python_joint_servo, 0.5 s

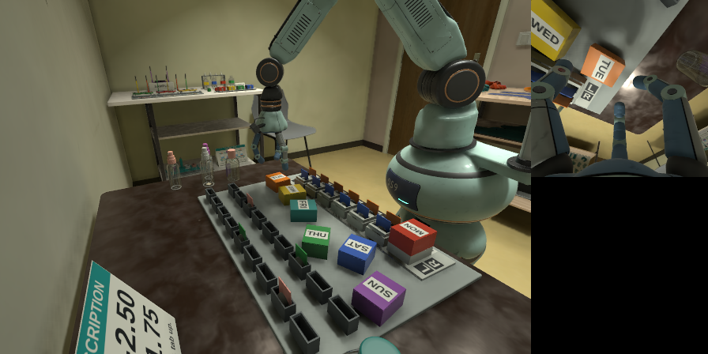R joints 14 27 109 3 38 55, 443 -118 93, 0 0 -100, 31 -95 0, 74, tips 0 -76 147, 26 15 148, -26 15 148. Torso joints 287. Base. Camera 607 656 376, -17 -90 -40, -98 19 -3
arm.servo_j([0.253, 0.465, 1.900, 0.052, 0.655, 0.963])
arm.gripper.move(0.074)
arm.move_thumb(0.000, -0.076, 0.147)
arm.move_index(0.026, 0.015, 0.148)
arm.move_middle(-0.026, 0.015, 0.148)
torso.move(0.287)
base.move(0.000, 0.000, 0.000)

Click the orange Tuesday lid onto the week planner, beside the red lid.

arm.servo_j([0.249, 0.491, 1.903, 0.053, 0.626, 0.965])
arm.gripper.move(0.061)
arm.move_thumb(0.000, -0.078, 0.147)
arm.move_index(0.017, 0.009, 0.147)
arm.move_middle(-0.017, 0.009, 0.147)
